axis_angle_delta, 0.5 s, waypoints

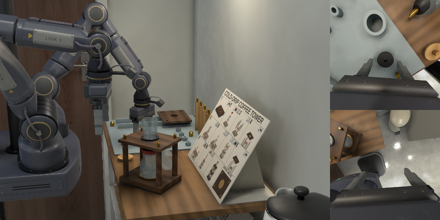R 241 -335 293, 0 0 -100, -20 -98 0, 110. L 435 237 51, 0 0 -100, -73 -69 0, 70. Base. Camera 172 -1631 712, 18 94 -28, 98 -19 -1

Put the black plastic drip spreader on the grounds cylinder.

right position: 0.0 0.0 0.0
left position: 0.0 -0.1 -2.4; rotation: -0.22 -0.97 0.05 0.4
base: 0.0 0.0 0.0
